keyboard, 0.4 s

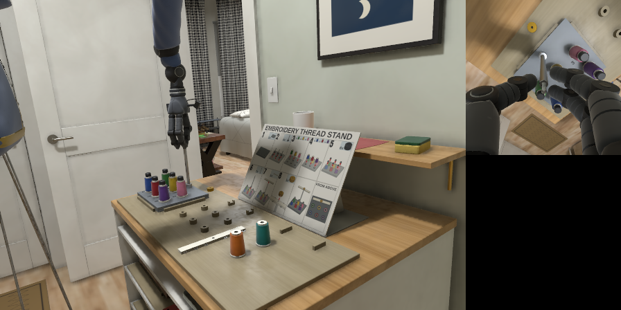R -210 205 1235, -1 100 -1, -29 -1 -96, 16, tips 0 -20 177, 15 18 178, -15 18 178. Camera 422, -2 21 98, 100 8 0

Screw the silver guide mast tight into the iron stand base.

> d1 s5 q45 x1
